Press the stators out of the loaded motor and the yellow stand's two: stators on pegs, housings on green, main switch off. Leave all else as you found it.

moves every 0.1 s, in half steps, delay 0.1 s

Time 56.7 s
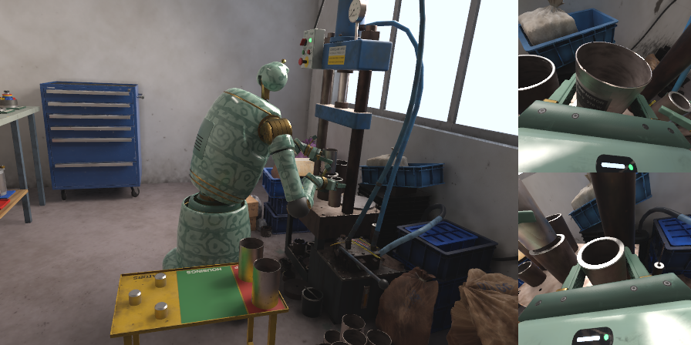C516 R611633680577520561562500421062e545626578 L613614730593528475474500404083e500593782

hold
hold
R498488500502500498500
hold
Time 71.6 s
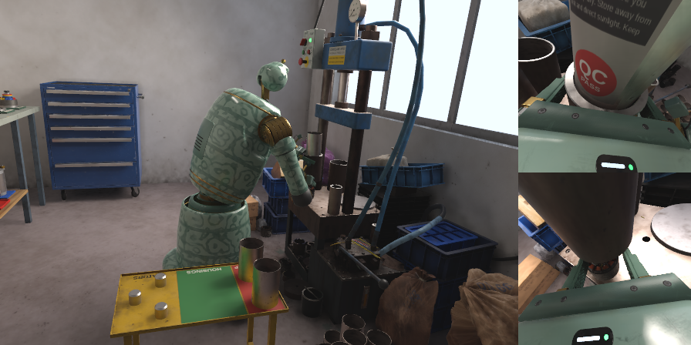C516 R582647724546547576586499449061e554627611 L592615730589533469467501406106e483588788

R581468499 L567476485e564512481
R577472500 L563482486e562506482
R561492500 L547500486e548510480
R540512501 L526520486e527520478
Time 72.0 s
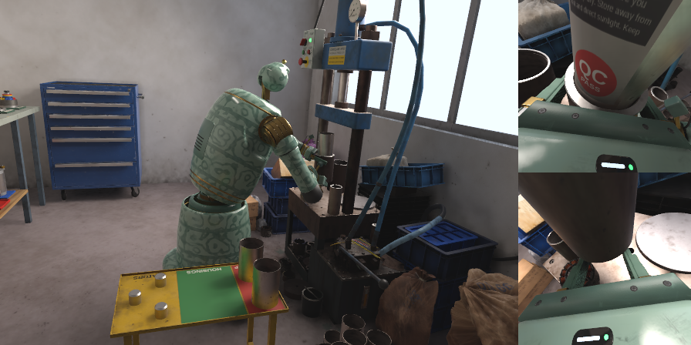C516 R598647723545547576586499449061e564621610 L608615729589532468466500406106e497591785

R518528502 L507536489e509530479
R506532503 L495540491e498530482
R501528504 L489536491e494528483
R501520506 L491528493498502500500e496522486
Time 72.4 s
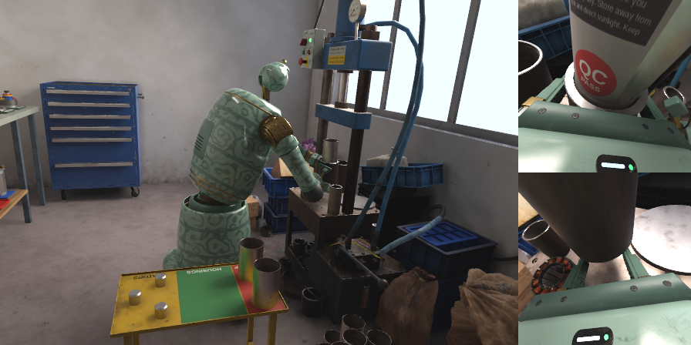C516 R604658723545547576586499449061e564621611 L613625728589532468466500406106e500597780

R501506506 L496520503489502506500e505502495
R503496506 L503514510479502511500e517482506
R503484510 L506508517476500513500e524468511
R504480512 L506502517475500511500e528466512
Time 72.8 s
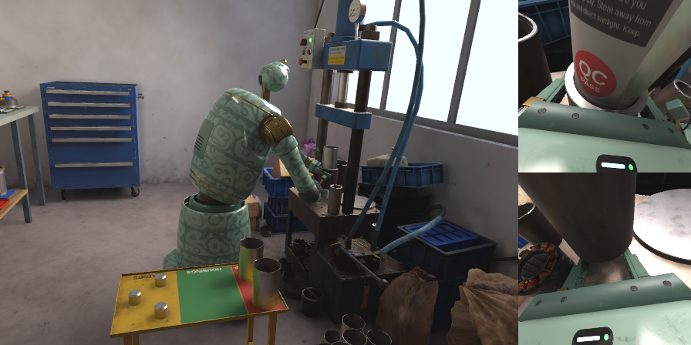C516 R604667723546546576586499449061e560623613 L615636731587534464466488407106e503597779

R504480512 L506500517477500511500
R503482508 L506496513481502509500
R500484500 L503488508
R497490490 L498484502
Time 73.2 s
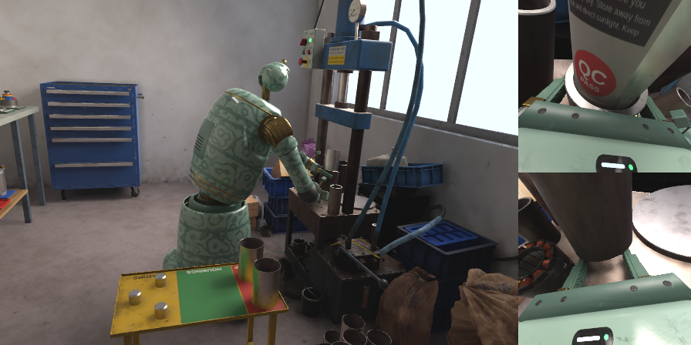C516 R603668723546546576586499449061e560624614 L617640735584536460469472409106e507591780

R487494478 L498484500499500496500
R479492466 L498486500
R476480459500502500500 L495486495503500496500
R474466453500506500500e482512444 L492488489511500490500
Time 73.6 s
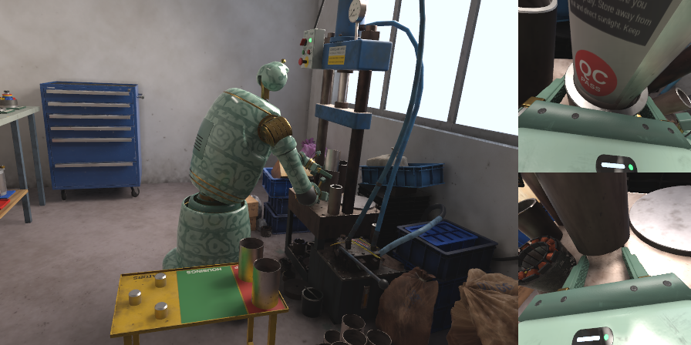C516 R601667719546544577586500448060e557625610 L617640735584536460468473409106e507592780

R465458434502514502500e457520435 L488488485516502486500
R461460420502520502500 L490488485518502485500
R475474445500516500500e466510454 L495486493511500490500
R489488479e504496481 L500484500
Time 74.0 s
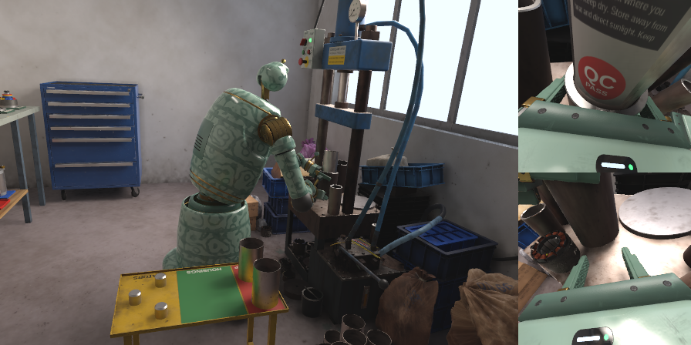C516 R595660706552544573581502441060e550628596 L615641732587535464466487407106e503599777

R491492495500506498540e516494496 L500482502499500496500
R466480488500516500540 L497486494507500491500
R438472490498528502540 L492490487513500488500
R430476523496528503511 L490492487511500489500
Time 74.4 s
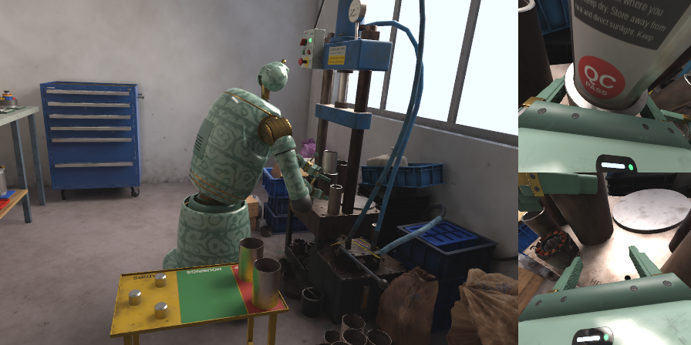C516 R589657702559545567574501433103e544631595 L614642730588534467466495406106e500604775

R434486563494524503500 L495494495505500491500
R437492587495520505500 L508490517503502494500
R439494587497518504500 L517490534507502493500
R455496571496514503500 L517492534503500496500
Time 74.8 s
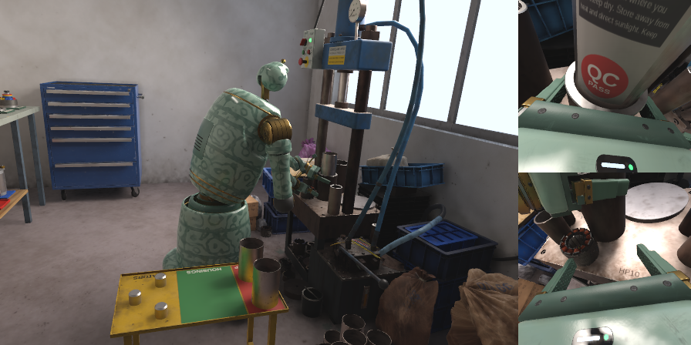C516 R577655713567548556563501423110e532633611 L613642729589532467466500406106e499606774

R466496551496510503500 L511494525502496500500
R481496527 L506494513502496500500
R493496507500502500500 L505500507500496500510
R498498500
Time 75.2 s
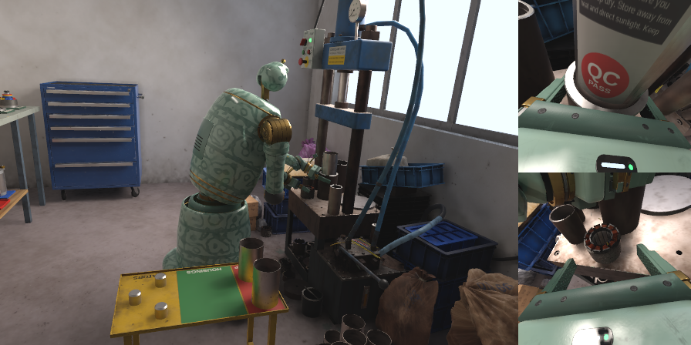C516 R570654724571550549557500418110e524631626 L615642731589531467465500406106e501604774

L503500508500498500500
hold
L495500507
L474492514
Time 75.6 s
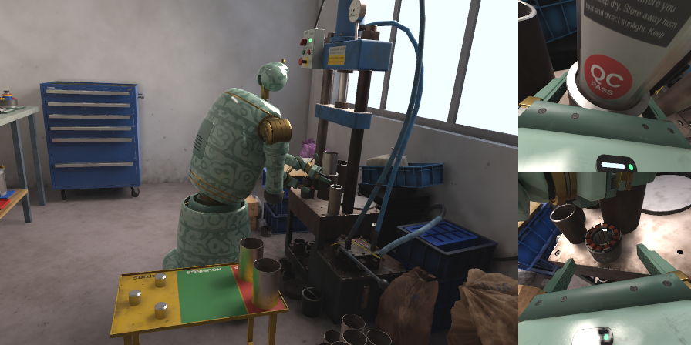C516 R570654724571550549557500418110e524631626 L615642732589531467466500406110e501604774

L451484523
L428474532497498504500
L421466531493496509500
L436450523489492511500
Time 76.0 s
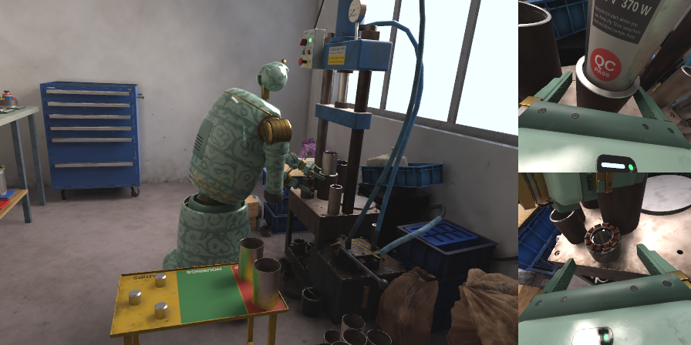C516 R570655724571550549557500418110e524631626 L605638736589532468467498406110e493602778

L462436505491490509500e465468525
L479416497500492498500
L481404496506496487500
L486414498508498485500
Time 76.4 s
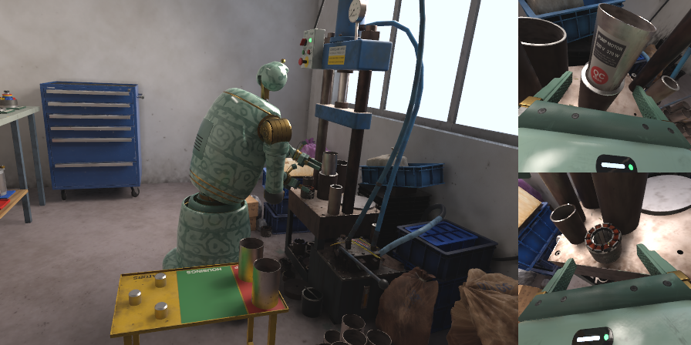C516 R570654724571550549557500418110e524631626 L597620737591532473473495404110e483594785

L490438497506500487500
L496466497
L498488498502500498500
hold
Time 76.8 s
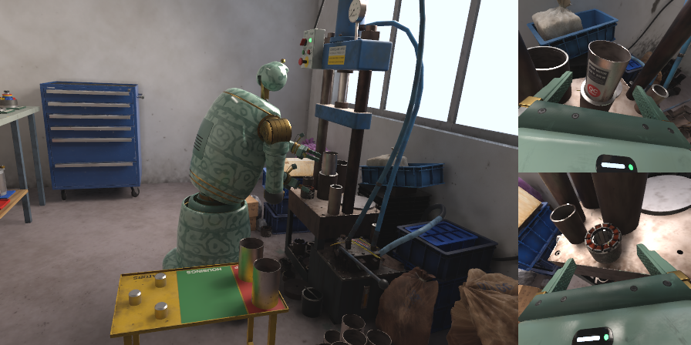C516 R570654724571550549557500418110e524631626 L596612737593527474473500404110e481593786

hold
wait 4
L502498498
hold
hold
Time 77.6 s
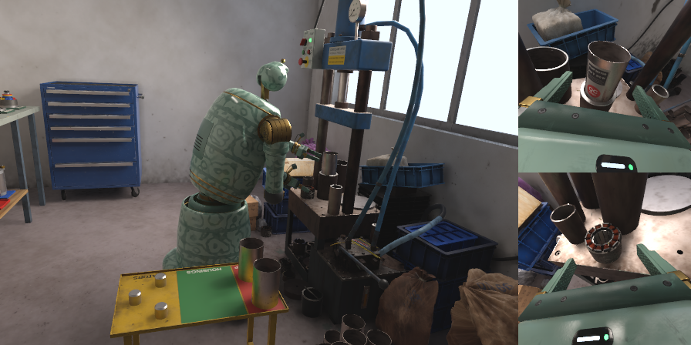C516 R570654724571550549557500418110e524631626 L596612737593527474473500404110e481593786

hold
R518512512 L521506493
R538526525 L547514486
R551536536500498500500 L566520481
